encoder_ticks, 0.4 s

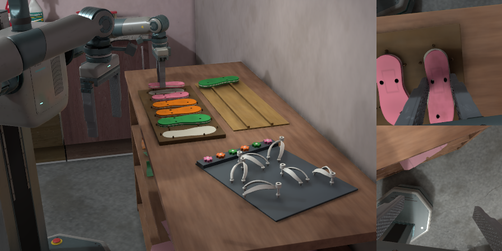R joints 120 56 -96 120 -66 98 -116, 473 -291 251, 0 0 -100, 0 -100 0, 128. L joints 108 113 -102 123 -93 98 43, 278 617 56, 0 0 -100, -53 85 0, 39. Torso joints 623. Base. Camera 1076 -1412 753, -29 88 -38, 95 31 -3
3414,2688,957,3409,1298,3166,732,128,3282,3330,889,3448,989,3165,2534,39,623,0,0,2048

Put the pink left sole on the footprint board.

3414,2688,956,3410,1297,3166,733,128,3278,3334,875,3453,977,3149,2542,35,623,0,0,2048
